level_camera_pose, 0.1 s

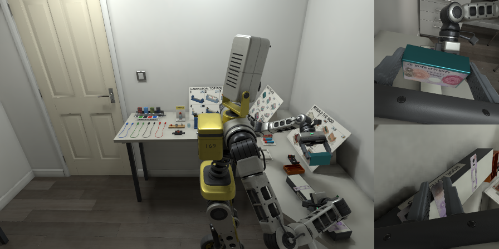R 532 818 739, -3 70 71, -10 -71 70, 20. L 581 610 837, 0 42 -91, -100 9 4, 90. Base. Camera 868, -2 45 89, 100 4 0
R633705435497570571490429570020 L645652459500542409400509504090 B500500500

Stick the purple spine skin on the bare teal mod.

R633704435497570571490429570020 L645652459500542409400509504050
